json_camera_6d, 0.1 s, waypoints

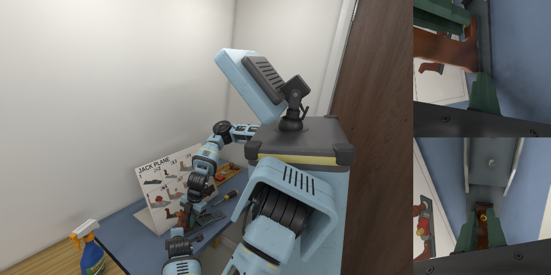R -75 383 1013, -17 95 27, 82 29 -49, 15. L -128 423 945, -18 24 95, 6 97 -23, 0. Base. Camera 760, 6 -93 -36
{"right": {"position": [-0.075, 0.383, 1.013], "rotation": [0.545, -0.140, 0.827, 0.821, 0.290, -0.492], "gripper": 0.015}, "left": {"position": [-0.128, 0.423, 0.945], "rotation": [0.982, -0.014, 0.189, 0.059, 0.971, -0.233], "gripper": 0.000}, "base": [0.000, 0.000, 0.000]}

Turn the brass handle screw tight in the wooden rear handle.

{"right": {"position": [-0.074, 0.383, 1.012], "rotation": [0.555, -0.139, 0.820, 0.814, 0.294, -0.501], "gripper": 0.012}, "left": {"position": [-0.128, 0.425, 0.945], "rotation": [0.982, -0.031, 0.187, 0.075, 0.970, -0.232], "gripper": 0.000}, "base": [0.000, 0.000, 0.000]}
